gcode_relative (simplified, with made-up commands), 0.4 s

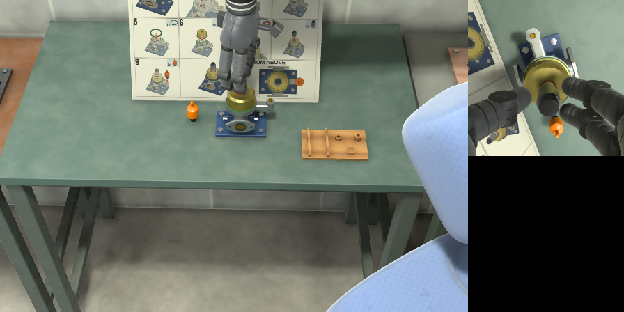R 768 79 148, -1 0 -100, -78 63 1, 30, tips 0 -26 177, 15 25 178, -15 26 178. Base. Camera -232 378 1070, 64 -18 -75, -28 -96 -1

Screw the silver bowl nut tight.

G91 G1 X0.8 Y2.9 Z-0.5 A0.0 B-0.1 C45.3 S29.3
